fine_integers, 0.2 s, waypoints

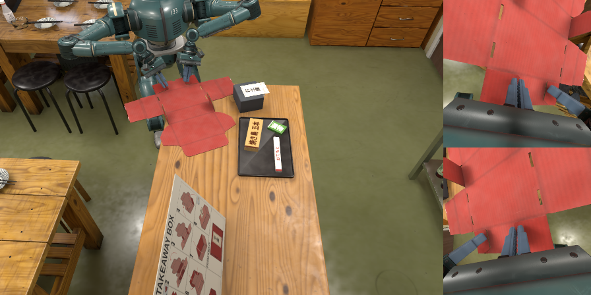R 399 -68 877, 37 37 -85, 7 -93 -37, 5. L 391 41 878, 42 -31 -85, 7 -93 37, 3. Base. Camera 1709 -183 1940, -61 19 -77, 30 96 0
39950,-6772,87732,-27061,-26,-5386,475,39077,4079,87759,27146,2128,5842,282,0,0,0

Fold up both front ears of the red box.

39510,-7494,90692,-27383,1042,-4711,1826,40201,7437,91925,28009,1999,4663,2423,2,-1,-2
